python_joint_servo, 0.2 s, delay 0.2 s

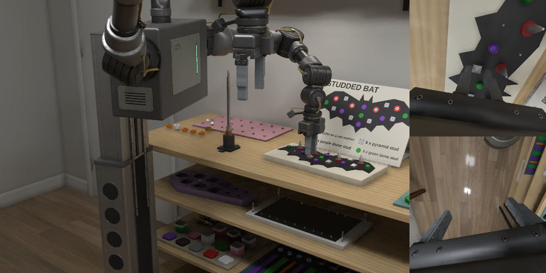R joints -27 142 34 98 -77 43 131, 477 -416 450, 0 0 -100, 0 100 0, 110. L joints 86 51 -111 104 -67 -8 120, 466 368 57, 0 0 -100, 38 92 0, 24. Torso joints 782. Base. Camera 804 -1465 679, -37 88 -29, 92 38 -2
right.servo_j([-0.468, 2.480, 0.591, 1.707, -1.343, 0.758, 2.284])
right.gripper.move(0.110)
left.servo_j([1.498, 0.882, -1.942, 1.818, -1.165, -0.144, 2.092])
left.gripper.move(0.024)
torso.move(0.782)
base.move(0.000, 0.000, 0.000)

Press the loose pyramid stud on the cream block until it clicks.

left.servo_j([1.500, 0.883, -1.941, 1.816, -1.167, -0.140, 2.089])
left.gripper.move(0.000)
